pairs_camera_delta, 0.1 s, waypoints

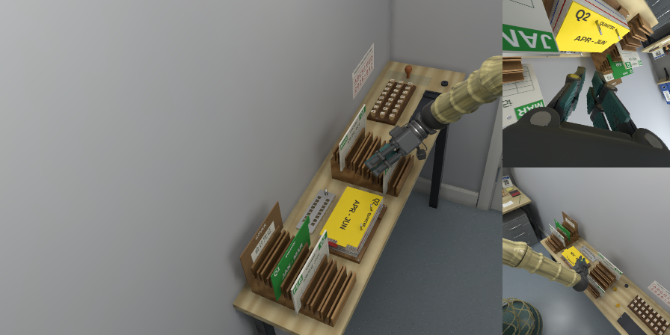R 369 -4 1545, -73 64 22, -12 20 -97, 15. Base. Camera 1317, -17 -70 -70

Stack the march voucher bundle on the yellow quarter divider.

position x=-11 y=-37 z=+10 rotation rx=+8.5 ry=-6.0 rz=-15.4 grip=-1 | base forward=+0 left=+0 turn_left=+0.0
